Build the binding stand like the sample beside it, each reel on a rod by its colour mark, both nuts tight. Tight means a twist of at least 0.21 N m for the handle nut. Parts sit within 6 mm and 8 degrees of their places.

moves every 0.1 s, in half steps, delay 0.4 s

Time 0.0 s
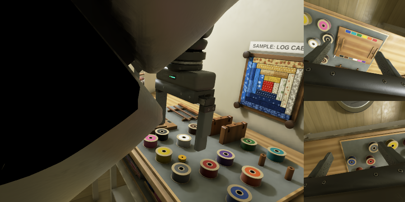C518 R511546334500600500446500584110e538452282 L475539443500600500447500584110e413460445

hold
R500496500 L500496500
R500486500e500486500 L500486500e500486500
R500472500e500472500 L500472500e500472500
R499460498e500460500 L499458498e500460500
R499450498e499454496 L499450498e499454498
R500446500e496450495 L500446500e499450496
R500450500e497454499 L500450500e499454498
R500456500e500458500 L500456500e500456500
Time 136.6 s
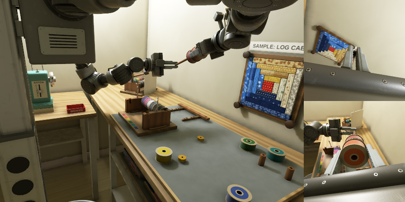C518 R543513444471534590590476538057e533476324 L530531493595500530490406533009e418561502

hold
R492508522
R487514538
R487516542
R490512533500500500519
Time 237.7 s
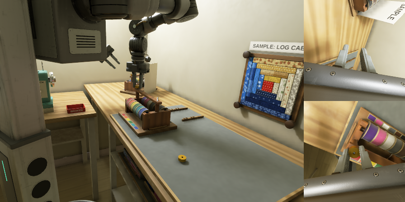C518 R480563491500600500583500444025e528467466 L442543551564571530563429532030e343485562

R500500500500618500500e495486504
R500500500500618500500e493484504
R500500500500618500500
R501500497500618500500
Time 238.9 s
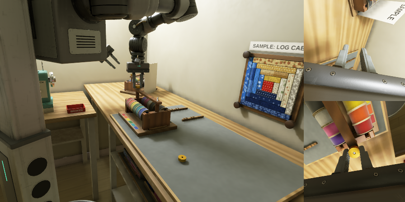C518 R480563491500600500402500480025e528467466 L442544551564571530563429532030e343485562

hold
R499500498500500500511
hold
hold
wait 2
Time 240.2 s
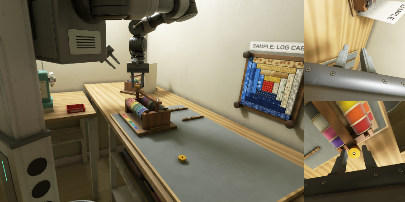C518 R480563491500600500401500486036e528467466 L442544551564571530563429532030e344485562

R501486497
hold
hold
hold
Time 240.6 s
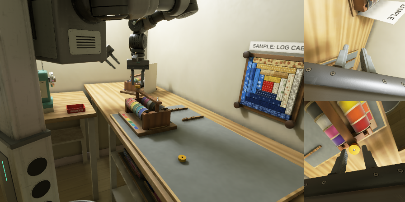C518 R479557491500600500401500486036e528463466 L442543551564571530563429532030e343485562

B500500496
B500500485
R500500500 B500500468
L506500498 B500500452
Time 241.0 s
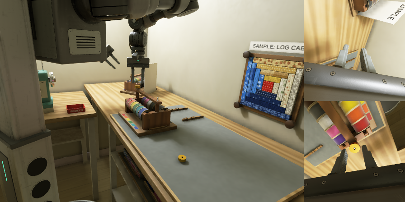C518 R480556491500600500401500486036e528462465 L442544551564571530563429532030e343485562

R505500496 B500500440
B500500432
B500500428
L499498498 B500500431
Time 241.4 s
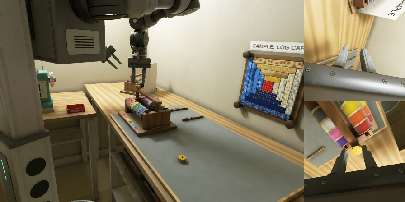C518 R482556488501600500400501491036e530462460 L447544550565571527564429529030e350485564

B500500435
B500500445
B500500458
L498500501 B500500473
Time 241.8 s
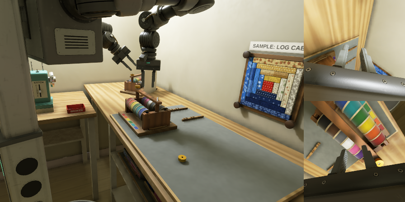C518 R495556471500600500400500510036e536462435 L473544538569571514569429516030e379485572

L495500504
R497500503
hold
R499500503
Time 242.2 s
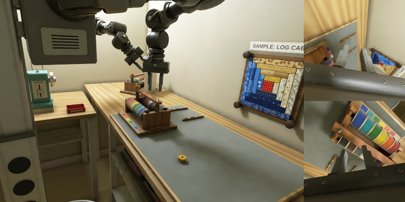C518 R502556454500600500403500526036e537462412 L492543525571571503571429505030e405485573

hold
hold
hold
hold
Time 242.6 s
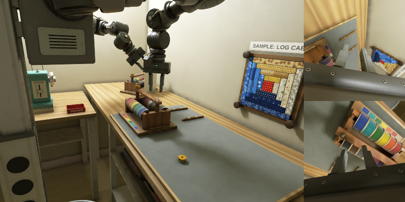C518 R503556453500600500404500528036e537462410 L493544523571571501571429503030e408485573

R500496500
R502474493500494500500
R508456478500488500506
R518466446500478500500
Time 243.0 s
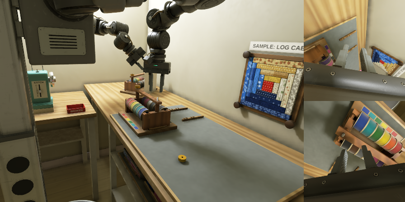C518 R503556453500600500404500528036e537462410 L494543523571571501571429503030e408485573

R528496415500468500500
R536522399500464500500
R536536399500464500500e528524402
R533542404498464501500e520528409
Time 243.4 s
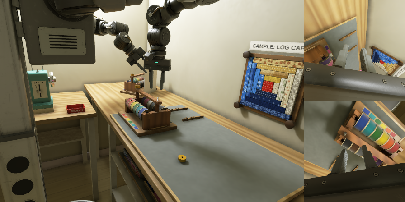C518 R504551450500600500403500522036e538457404 L494544523571571501571429503030e408485573

R533546409498462501500e517534406
R529550410500462500500
R531552409500464500500
R531558409500464500500
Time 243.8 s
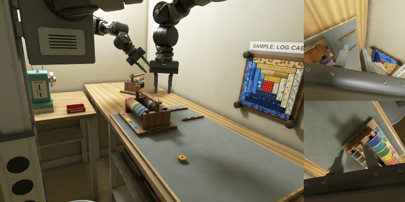C518 R511555431500600500400500498042e544462384 L494543523571571501571429503030e408485573

R532560413500462500500
R529564416499462498500
R528566421499462498500
R524568428500464500500e478542421
